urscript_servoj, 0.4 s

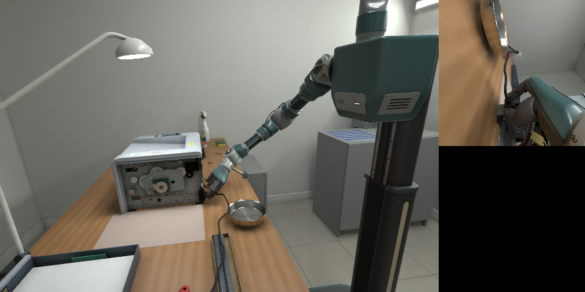R joints 16 51 -46 71 -27 36 21, 530 -246 42, 71 18 -68, 4 95 30, 10, tips 17 34 123, 25 56 126, 8 61 124, -10 43 56, -22 42 51. Torso joints 798. Camera 562 661 530, -9 -95 -28, -99 11 -5
servoj([0.2836, 0.8926, -0.7976, 1.2432, -0.4691, 0.6251, 0.3605])
rq_move(229)
set_thumb([0.017, 0.034, 0.123])
set_index([0.025, 0.056, 0.126])
set_middle([0.008, 0.061, 0.124])
set_ring([-0.010, 0.043, 0.056])
set_little([-0.022, 0.042, 0.051])
set_torso([0.798])

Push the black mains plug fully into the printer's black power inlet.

servoj([0.2658, 0.8939, -0.7800, 1.2689, -0.4608, 0.5903, 0.3435])
rq_move(255)
set_thumb([0.022, 0.081, 0.093])
set_index([0.017, 0.026, 0.110])
set_middle([0.004, 0.037, 0.111])
set_ring([-0.011, 0.043, 0.056])
